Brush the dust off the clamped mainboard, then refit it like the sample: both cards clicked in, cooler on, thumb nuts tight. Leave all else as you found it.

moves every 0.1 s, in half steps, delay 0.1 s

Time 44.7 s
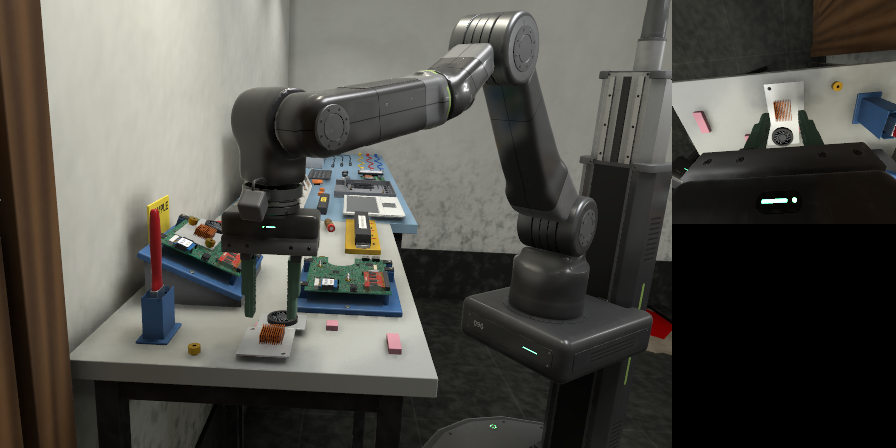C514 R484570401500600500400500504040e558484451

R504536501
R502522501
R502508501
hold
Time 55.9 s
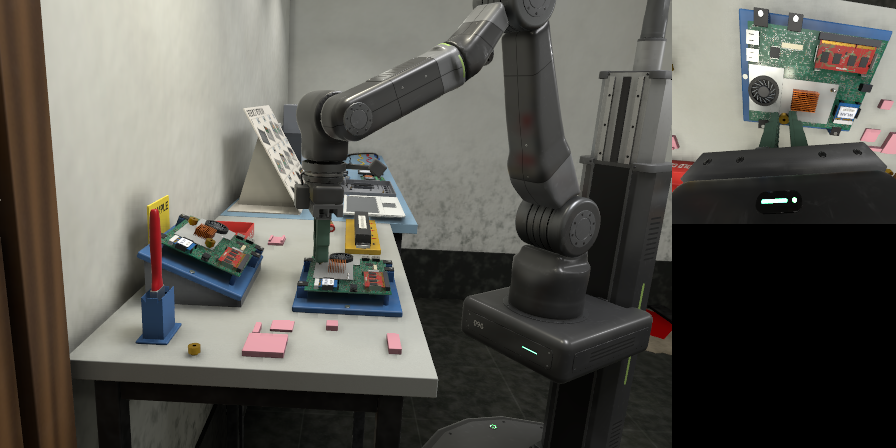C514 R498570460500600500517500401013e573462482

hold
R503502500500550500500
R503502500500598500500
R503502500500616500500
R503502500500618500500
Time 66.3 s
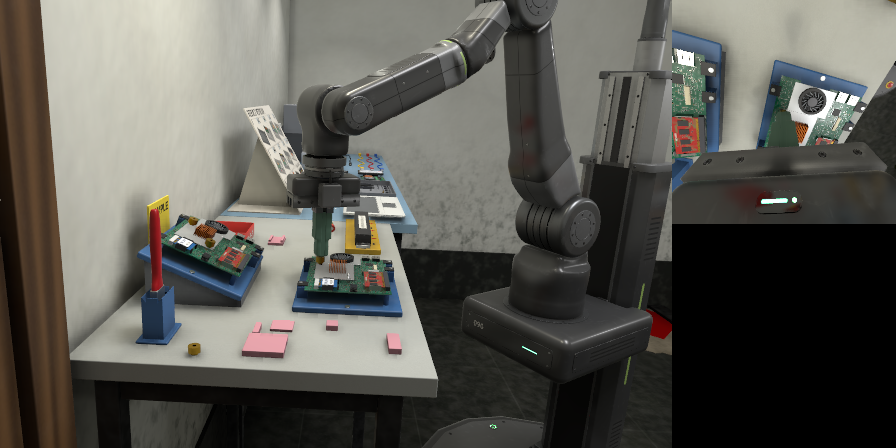C514 R498568460500600500591500542000e574461483

R502498501500380500500
R502500501500380500500
R503500500500382500500
R503500500500382500500
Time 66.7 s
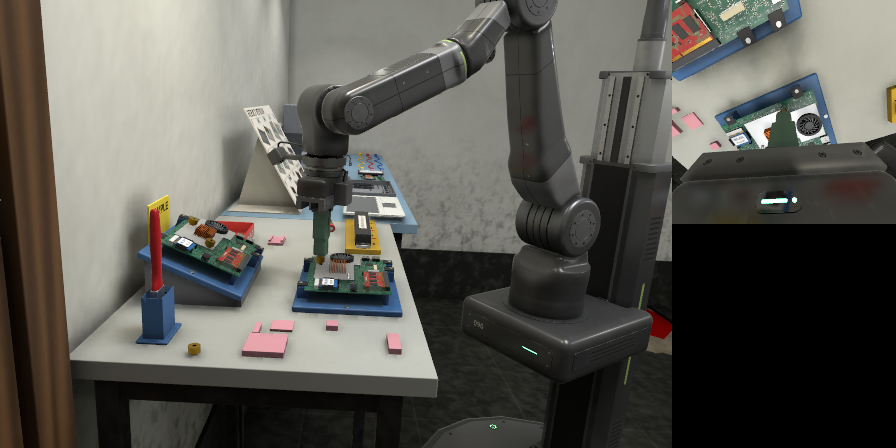C514 R498568460500600500524500597000e574461483

R502498501500380500500
R502498501500380500500
R500498500500380500500
R500500500500380500500
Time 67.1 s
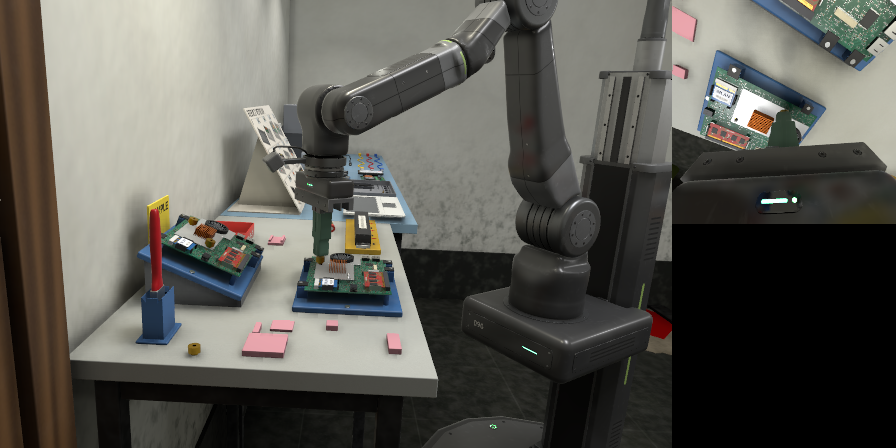C514 R498568460500600500439500579000e574461483

R502500501500380500500
R504498501500382500500
R503498500500382500500
R502498501499380502500
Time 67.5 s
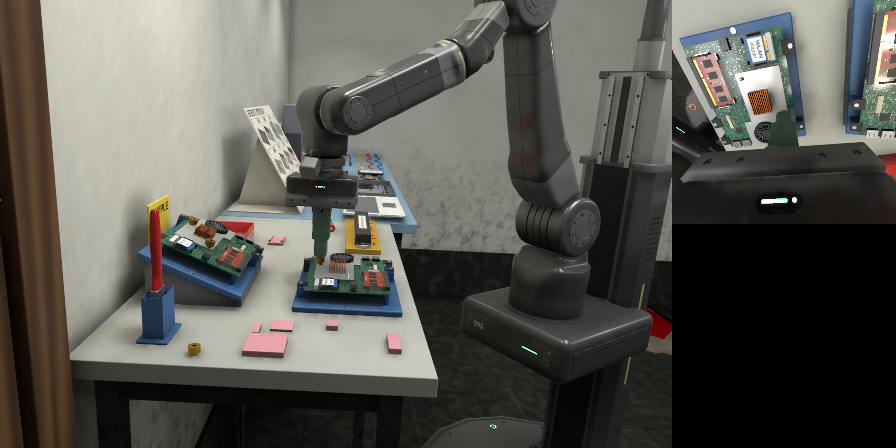C514 R498568460501600500400501502000e574461483

R502500501499380502500
R502498501502380501500
R502498501502380501500
R502500501500382500500
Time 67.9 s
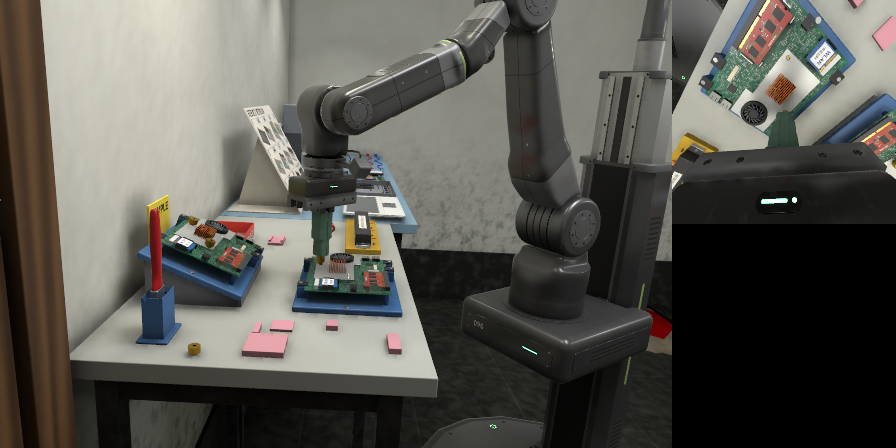C514 R498568460500600500436500423000e574461483

R502500501500382500500
R503500500500388500500
R503504500500430500500
R502508501500476500500
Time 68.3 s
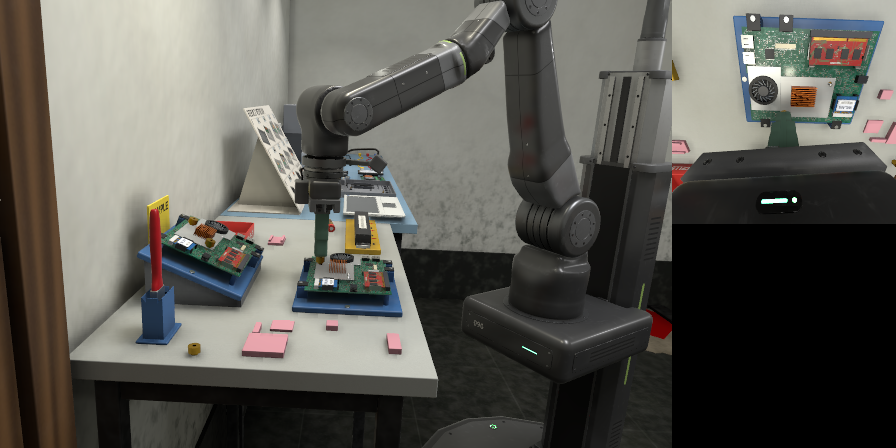C514 R498568460500600500518500402000e574461483

R502506501500496500500
hold
hold
R502504501500552500500
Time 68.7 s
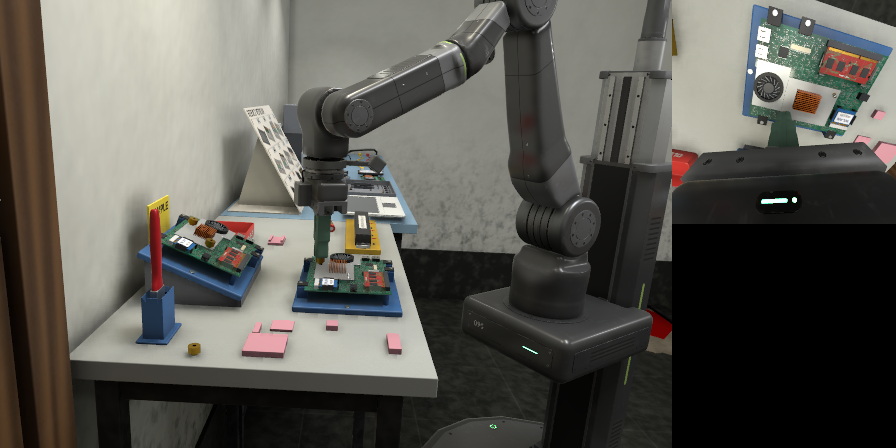C514 R498569460500600500529500404000e573462483

R502504501500602500500
R502504501500620500500
R502504501500620500500
R502504501500622500500
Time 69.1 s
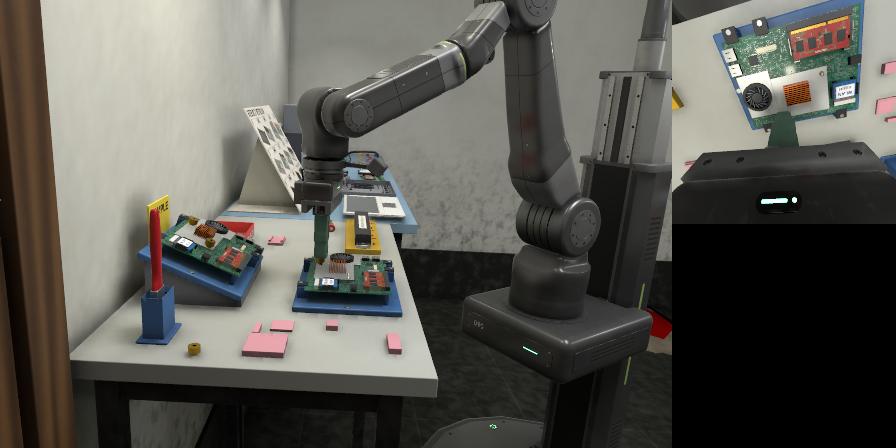C514 R498569460500600500472500404000e573462483

R502504501500622500500
R502504501500622500500
R502504501500622500500
R503504502500622500500
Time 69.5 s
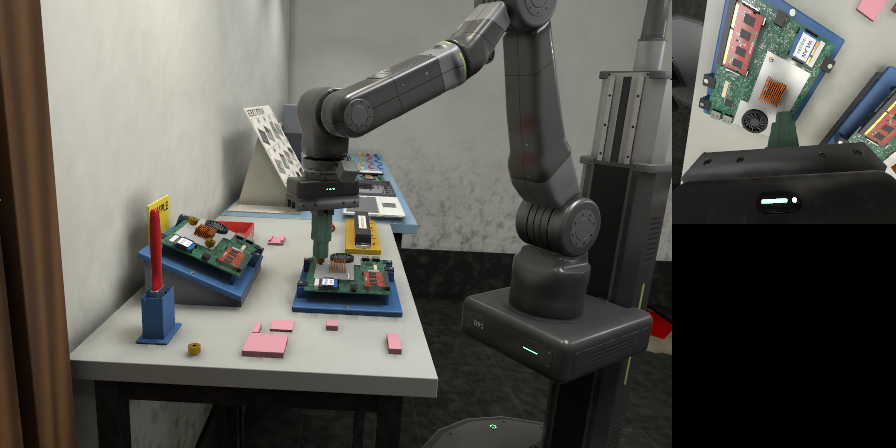C514 R498569460500600500408500462000e573462483

R503504502498622499500
R503504502498622499500
R503504502501622498500
R503504502501622498500
